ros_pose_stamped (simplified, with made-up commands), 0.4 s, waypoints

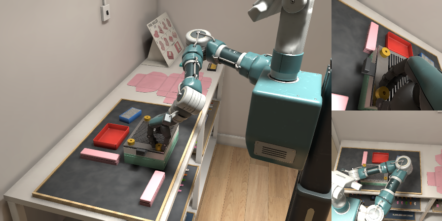R 407 24 112, 0 1 -100, 98 -17 0, 20, tips 16 28 124, 24 62 126, 6 63 125, -10 40 65, -21 39 59. Base. Camera 20 855 743, 35 -81 -48, -91 -41 2
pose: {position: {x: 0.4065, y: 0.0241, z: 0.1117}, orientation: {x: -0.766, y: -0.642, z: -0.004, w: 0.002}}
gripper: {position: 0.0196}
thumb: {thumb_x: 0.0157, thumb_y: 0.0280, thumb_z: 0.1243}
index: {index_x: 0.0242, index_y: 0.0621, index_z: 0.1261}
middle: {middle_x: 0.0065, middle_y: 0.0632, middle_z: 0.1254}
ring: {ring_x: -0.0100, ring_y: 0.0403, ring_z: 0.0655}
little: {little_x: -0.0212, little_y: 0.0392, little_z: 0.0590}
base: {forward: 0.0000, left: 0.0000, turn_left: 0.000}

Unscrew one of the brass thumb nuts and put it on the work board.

pose: {position: {x: 0.4068, y: 0.0241, z: 0.1133}, orientation: {x: -0.439, y: -0.898, z: 0.001, w: 0.002}}
gripper: {position: 0.0027}
thumb: {thumb_x: 0.0167, thumb_y: 0.0450, thumb_z: 0.1193}
index: {index_x: 0.0222, index_y: 0.0520, index_z: 0.1221}
middle: {middle_x: 0.0060, middle_y: 0.0544, middle_z: 0.1228}
ring: {ring_x: -0.0099, ring_y: 0.0402, ring_z: 0.0601}
little: {little_x: -0.0204, little_y: 0.0402, little_z: 0.0551}
base: {forward: -0.0001, left: 0.0001, turn_left: 0.000}
